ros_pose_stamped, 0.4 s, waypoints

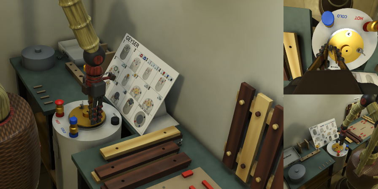R 427 5 69, -1 -1 -100, -23 97 0, 20. Base. Camera 5 -1181 986, 40 75 -54, 90 -43 7
pose: {position: {x: 0.4269, y: 0.0049, z: 0.0688}, orientation: {x: 0.116, y: -0.993, z: 0.003, w: 0.004}}
gripper: {position: 0.0199}
base: {forward: 0.0000, left: 0.0000, turn_left: 0.000}

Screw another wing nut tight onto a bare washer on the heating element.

pose: {position: {x: 0.4262, y: 0.0058, z: 0.0879}, orientation: {x: 0.375, y: -0.927, z: 0.002, w: 0.003}}
gripper: {position: 0.0340}
base: {forward: 0.0001, left: 0.0000, turn_left: 0.000}
